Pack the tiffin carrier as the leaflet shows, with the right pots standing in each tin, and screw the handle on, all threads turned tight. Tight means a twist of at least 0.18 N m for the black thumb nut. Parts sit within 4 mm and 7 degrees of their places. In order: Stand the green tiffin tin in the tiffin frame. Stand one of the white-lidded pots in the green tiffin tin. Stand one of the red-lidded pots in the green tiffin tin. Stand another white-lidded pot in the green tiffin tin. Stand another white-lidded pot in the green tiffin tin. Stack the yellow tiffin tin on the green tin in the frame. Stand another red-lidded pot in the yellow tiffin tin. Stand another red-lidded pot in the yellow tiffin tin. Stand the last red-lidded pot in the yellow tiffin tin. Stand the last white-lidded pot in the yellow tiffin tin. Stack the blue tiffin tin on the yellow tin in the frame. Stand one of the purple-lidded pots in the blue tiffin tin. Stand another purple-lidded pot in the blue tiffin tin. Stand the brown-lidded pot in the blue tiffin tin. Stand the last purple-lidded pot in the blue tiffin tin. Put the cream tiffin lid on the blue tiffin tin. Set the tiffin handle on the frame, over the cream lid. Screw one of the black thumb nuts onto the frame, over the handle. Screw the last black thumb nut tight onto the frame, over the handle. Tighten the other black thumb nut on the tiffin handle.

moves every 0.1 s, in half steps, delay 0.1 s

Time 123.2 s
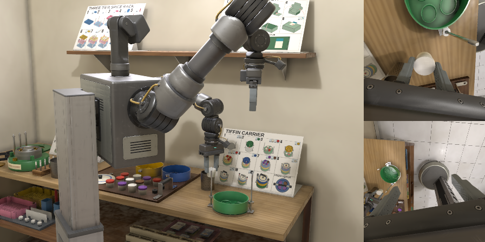C510 R558546584500600500480500402110e543473522 L535638696500600500416500445041e488543724

L556522418500496498500e558524426
L539554433500496498500e542544436
L519586460500496498500e527560452
L506600484e514570466
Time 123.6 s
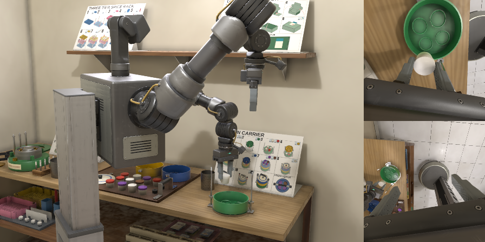C510 R558546584500600500480500402110e543473522 L548642680500600500418499443041e500548708

L498590500
L499566502
L499542502
L498526500
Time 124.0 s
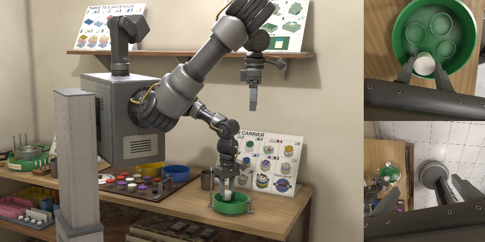C510 R558546584500600500480500402110e543473522 L549660678500600499419500442041e502560703

L500512500
L500504500
hold
hold
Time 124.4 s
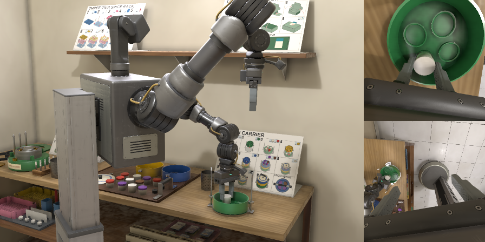C510 R558546584500600500480500402110e543473522 L549663678500600500419500442041e502562702

L500500500500500500510
hold
hold
hold
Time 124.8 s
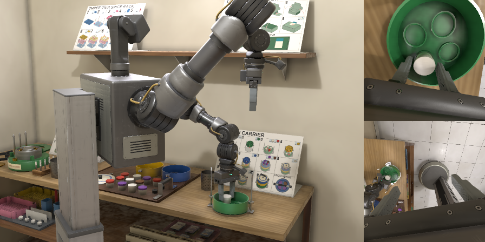C510 R558546584500600500480500402110e543473522 L549663678500600500419500442051e502562702

L498492500
L498478500
L500450500
L502422500
L499402506
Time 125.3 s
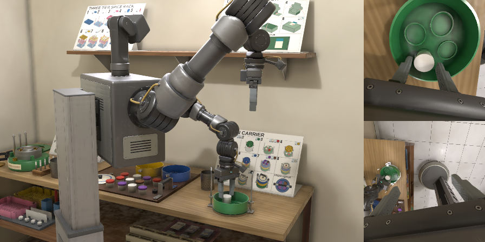C510 R558546584500600500480500402110e543473522 L549659678500600500419500442051e502559703

L495394512e496424526
L486414534500500502500
L476452568
L460490590
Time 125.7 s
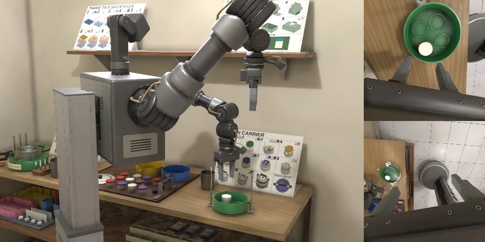C510 R558546584500600500480500402110e543472522 L548639681501600500419501442051e500545709

L447508595
L433516587500502500500
L423518579
L416516568500500500503e422498569
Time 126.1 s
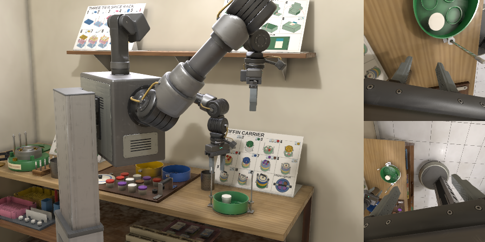C510 R558546584500600500480500402110e543472522 L538639699500600500418500442051e488544724

L410516561
L405516556
L402516553500502502500
L401518551
